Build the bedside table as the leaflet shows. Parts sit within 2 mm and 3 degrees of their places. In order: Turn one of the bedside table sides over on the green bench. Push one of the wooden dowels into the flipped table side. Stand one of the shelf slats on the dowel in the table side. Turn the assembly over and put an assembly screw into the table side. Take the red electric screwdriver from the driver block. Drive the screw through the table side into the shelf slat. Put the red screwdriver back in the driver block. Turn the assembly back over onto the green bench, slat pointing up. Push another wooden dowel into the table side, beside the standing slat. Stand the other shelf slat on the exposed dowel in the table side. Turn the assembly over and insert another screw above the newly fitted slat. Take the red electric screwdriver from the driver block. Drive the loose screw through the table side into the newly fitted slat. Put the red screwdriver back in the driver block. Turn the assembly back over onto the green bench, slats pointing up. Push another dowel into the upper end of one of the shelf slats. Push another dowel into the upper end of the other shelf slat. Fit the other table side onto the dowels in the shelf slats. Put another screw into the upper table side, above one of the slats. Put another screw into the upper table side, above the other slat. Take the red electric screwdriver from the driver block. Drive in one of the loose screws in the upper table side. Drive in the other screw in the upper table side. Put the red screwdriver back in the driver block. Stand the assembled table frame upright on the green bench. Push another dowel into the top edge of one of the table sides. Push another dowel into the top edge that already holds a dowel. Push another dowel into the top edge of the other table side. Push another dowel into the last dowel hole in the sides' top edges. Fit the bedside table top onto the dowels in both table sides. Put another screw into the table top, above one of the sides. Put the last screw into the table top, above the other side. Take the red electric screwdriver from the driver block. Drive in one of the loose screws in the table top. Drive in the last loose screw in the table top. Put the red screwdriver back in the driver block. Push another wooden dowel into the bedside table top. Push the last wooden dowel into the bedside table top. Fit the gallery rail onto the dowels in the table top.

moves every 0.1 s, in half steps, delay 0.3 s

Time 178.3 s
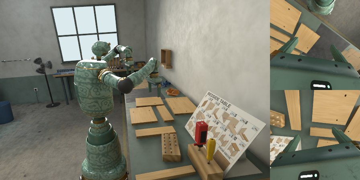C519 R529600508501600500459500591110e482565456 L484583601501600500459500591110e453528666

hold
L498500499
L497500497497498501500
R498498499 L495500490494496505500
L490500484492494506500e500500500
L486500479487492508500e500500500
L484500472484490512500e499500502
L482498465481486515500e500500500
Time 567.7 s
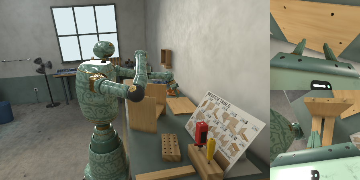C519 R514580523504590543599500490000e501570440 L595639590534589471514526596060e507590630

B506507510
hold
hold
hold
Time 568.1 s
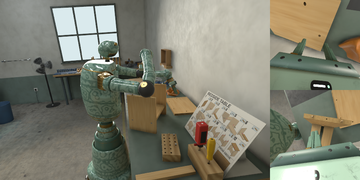C519 R520580534502590543600500496000e512570451 L596639607536589473508526596060e506590641

hold
hold
R509500499498514508500
R521500494495528517500
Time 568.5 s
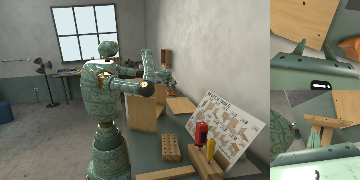C519 R519579534502590543600500496000e512570451 L596639606536589473508526596060e506590641

R531502493492540525500
R538504493491550529540
R540504494491554529540
R540502494491556529540
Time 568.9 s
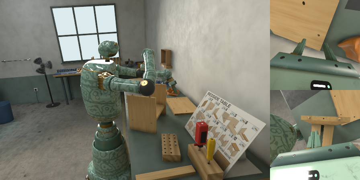C519 R523580533499592540597511477000e512567451 L596639606536589473508526596060e506590641

R540502492491556529540
R542504492494556527540
R542506494494556525540
R542506494494556525520
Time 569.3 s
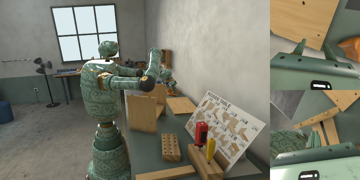C519 R533581531493593535575528440012e513562452 L596639606536589473508526596060e506590641

R540506494494556525500
R540508494497556524500
R542510494497556524500
R542510492497558524500
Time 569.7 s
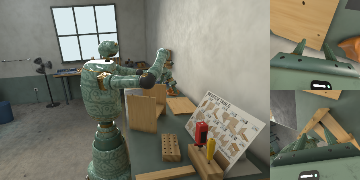C519 R542582530488593535536537414060e513559454 L596639606536589473508526596060e506590641

R540510494497558524500
R539514495497556524500
R539516497497556524500
R537520497497556524500
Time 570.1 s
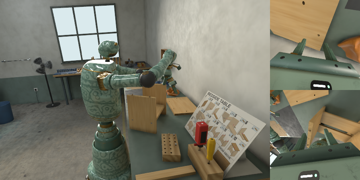C519 R551585529486591539489537408060e514557455 L596639606536589473508526596060e506590641

R534522498499556525500
R534526500499556525500
R535530503499558525500
R534532504499556525500
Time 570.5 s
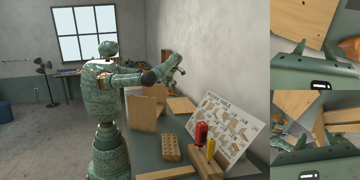C519 R559588528486590542450530419060e515557457 L596639606536589473508526596060e506590641

R532532506499556525500e502502507
R532534506499558525500
R531536508499558523500
R531540508499558523500
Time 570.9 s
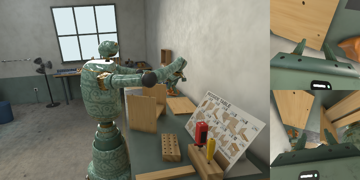C519 R567596529488587548413514453060e517559460 L596639606536589473508526596060e506590641

R531540508500558521500
R531542508500558521500
R533544508498560518500
R533544508498560518500e505502512
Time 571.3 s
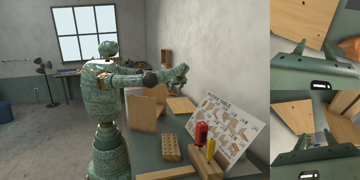C519 R575605531494585552400496495060e518561462 L596639606536589473508526596060e506590641

R532544506499560516500
R532544504498560514500
R532548504498560514500
R535550503498560512500
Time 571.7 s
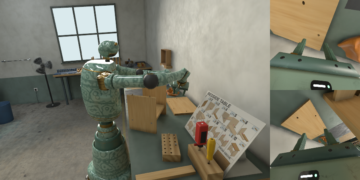C519 R582615532505586551410482539060e519563464 L596639606536589473508526596060e506590641

R534550500497562510500
R532550497498562508500e507494523
R532550497499562504500
R531548495497562503500
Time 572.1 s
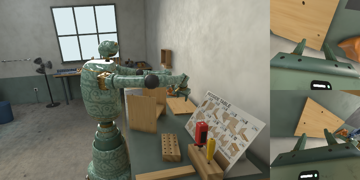C519 R590626533518588544439475575060e521565468 L596639606536589473508526596060e506590641

R525540495497552501500
R520530496500540500500
R509516497500524500500
hold
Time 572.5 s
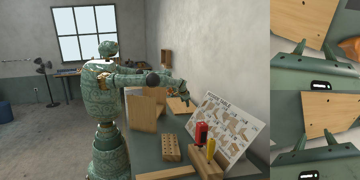C519 R596636532531589533474474593060e522564473 L596639606536589473508526596060e506590641

hold
hold
hold
hold
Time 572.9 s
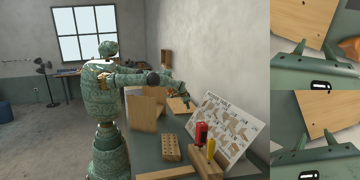C519 R598639532535589528488474596060e523564477 L596639606536589473508526596060e506590641

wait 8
Re501492504
Re501482511
Re502478515
Re502478515
hold
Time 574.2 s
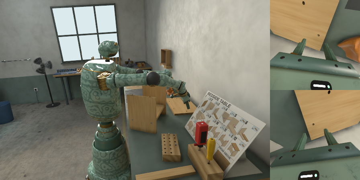C519 R598639532535589529487474596060e523562478 L596639606536589473508526596060e506590641

hold
hold
hold
hold
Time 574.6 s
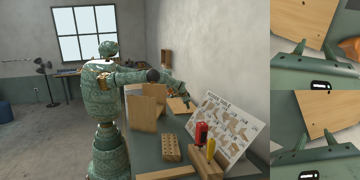C519 R598639532535589529487474596060e523559480 L596639606536589473508526596060e506590641

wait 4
R498512499 L499512502
R500526500e501528498 L501526504501500498500
R501538503e501544496 L501538504
R501542503503500499500e501546498 L501542504503500499500
R499540504 L499538502
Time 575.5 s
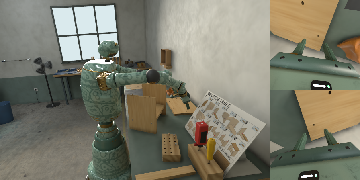C519 R598642532535589529487474596060e524562480 L596642607536589473508526596060e506592640

R499528504 L499526497
R496522505 L497522495
R500516506 L499516496
R499510510 L499508489
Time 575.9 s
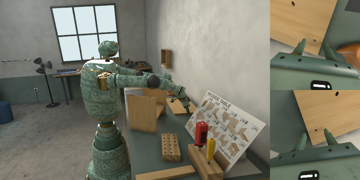C519 R598650532535589530487473596060e524570481 L596650607537589474508525597060e506594638

R499502516 L499502483
R500500521 L500500479
R499500525 L500500475
R499500525 L500500475
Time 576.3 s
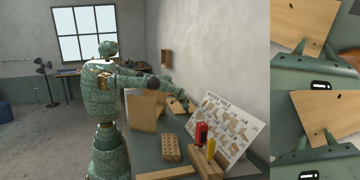C519 R598653534536589529488474596061e524572483 L596652606537589475508524597060e506595636

L500500475
hold
R497498524506496500500
hold
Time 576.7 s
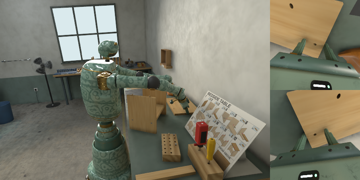C519 R598653534536590526489476597062e524572485 L596652605537590478507521597062e506595635

R497496524 L500498475
R497484524 L499486477
R497470522 L499470477
R495450522 L499450477
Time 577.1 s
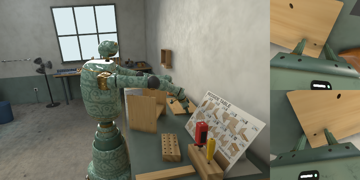C519 R598653534536590525489477597062e524572485 L596652605537590478506521598062e506595635

R493436521 L497434476
R495420522 L497420476
R496410520e495446488 L499408477
R495402522 L499402477
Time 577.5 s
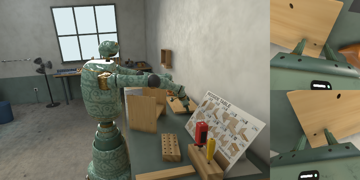C519 R599645535536590526488477597062e524567483 L596645606537590478506521598062e506592637

R493402521 L499400477
R496402520 L499400477
R496404520 L497402476
R495402522 L497400476
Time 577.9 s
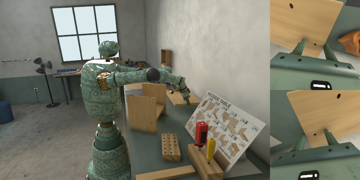C519 R599627535536590526488477597062e523555480 L597627606537590478506521597062e508585640

R493400521e489456503 L497400476e508448494
R493400521e488456505 L497400476e509446490
R495402522e489462507 L497400476e509448486
R495404522 L496402478
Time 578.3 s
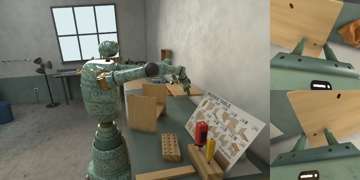C519 R599608535535590526488477597062e521546479 L597608605537590478506521597062e509575640

R492404525 L496404480
R479408535507500498500e492476506 L486408491492506498500
R463420551e486468506 L475418507492508498500
R445446569509502499500 L463444526492512498500
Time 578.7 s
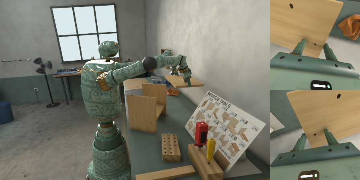C519 R599589535535590526488477597062e518539481 L596589606537590478506522597062e511563638

R438472579506504500500 L456472534492512498500
R454486559506502500500 L470486516
R479490535 L486490491
hold
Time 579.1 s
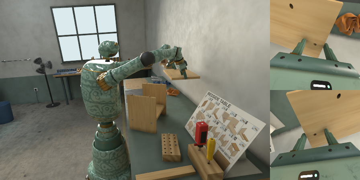C519 R590579544537590524492477597062e515531483 L590578615536590476510522597062e507560646

hold
hold
R464490549509500499500 L475490507492510498500
R436492576509504499500 L456490532494512498500
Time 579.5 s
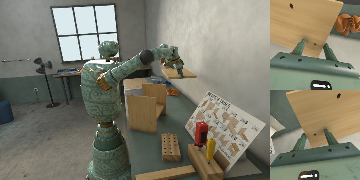C519 R588578545537590524493477597062e515530483 L589578616536590476510522597062e506560648

R423490591506506500500 L446492546494512500500
R421490591506506500500 L446492546492514500500
R425492586509504499500e479464542 L450492541492514500500
R428492584509504499500e476464549 L448492540492514500500
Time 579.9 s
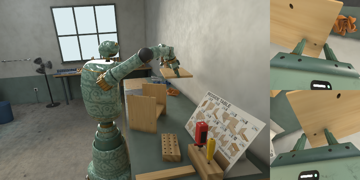C519 R578578556538590522497477597062e512525487 L582578626535590475514521597062e501562657

R427492586508506500500 L447490542492514500500
R427492586509506499500 L447492542492514500500
R436492576507504498500 L456494532492512500500
R451492562509502499500 L466494516492510500500
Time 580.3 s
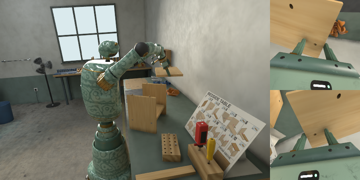C519 R564578570539590520503477597062e507518497 L571578640533590473521521595062e492564669

R470494541 L480492498
R488492524509498499500
hold
hold
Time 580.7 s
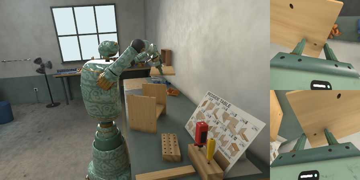C519 R554578580540590519507477597062e503514505 L565578650532590471524522595062e486565675

hold
L495492475 B499499499
B494492495
B487483490
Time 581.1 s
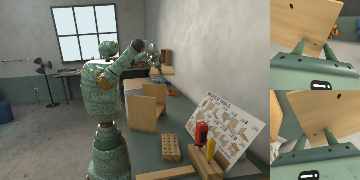C519 R554578580540590518507477597062e503514505 L565578650532590471524522595062e486565675

B483477488
L492486466494506498500 B485480489
B492489493
hold
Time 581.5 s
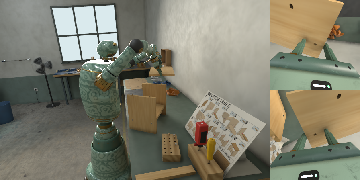C519 R552579573541590517509477597062e500514500 L564578642531590470526522594062e485565670

B500500500
hold
B498498499
B498497499
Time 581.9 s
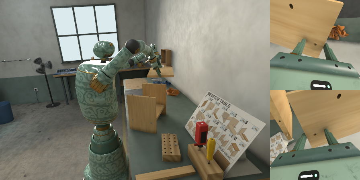C519 R549579566541590517510477597062e495514493 L563579635531590471528521594062e484565663

B498497499
L496494478 B498497498
B497497498
B497496498
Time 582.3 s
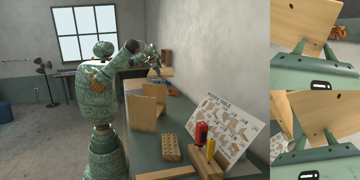C519 R548578564541590517510477597062e494514491 L562578633531590471528521594062e484565662

B497495497
B496495497
B496495497
B496494497
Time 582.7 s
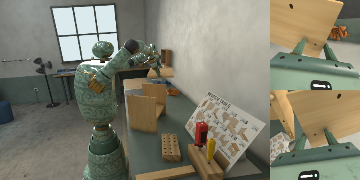C519 R547578562541590516511477597062e493514489 L561578631531590470529521593062e483565659

B495494497
B495494496
B495493496
B495493496
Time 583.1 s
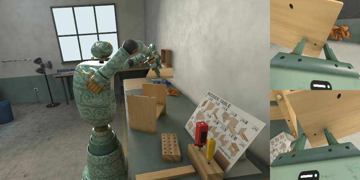C519 R546578558541590516512477597062e491514487 L560578627530590470529521593062e483565657

B494492496
B494492495
B494492495
B494492495
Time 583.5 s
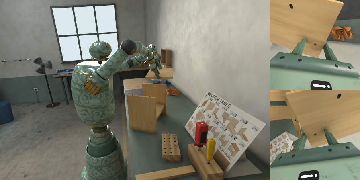C519 R544578553541590516513477596062e488514482 L559578622530590470531521593062e482565652

B494492496
B494492496
B494491495
B493491495
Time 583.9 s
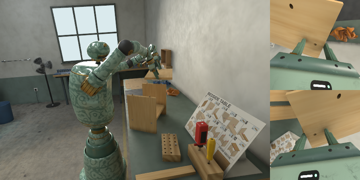C519 R541578548542590515515477596062e484514477 L558578616530590469532521592062e481565648

B493491495
B493491495
B494491495
B494492495
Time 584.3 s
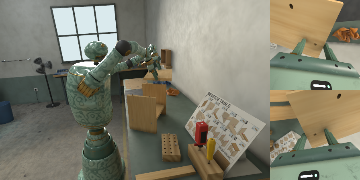C519 R539578542542590515516477596062e482514473 L556578611529590469533521592062e480565644

B493492495
B493491495
B494491495
B494492495
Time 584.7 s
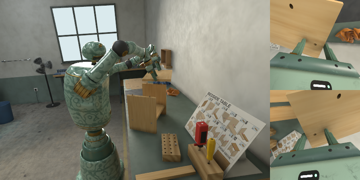C519 R536578536542590514518477596062e477514467 L555578604529590468535521591062e479565638

B494492495
B494492495
B494492496
B494492496
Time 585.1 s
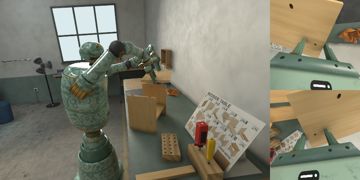C519 R534578530542590513519477595062e473514462 L553578598528590468536521591062e478565633

B494493496
B495493496
B495493496
B495494496
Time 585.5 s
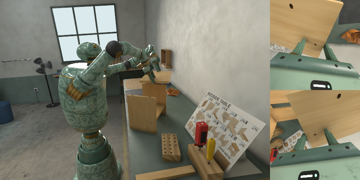C519 R531578526543590513520477595062e471514459 L551578593528590468537521590062e477565630

B496494497
B496494497
B496495497
B497496497
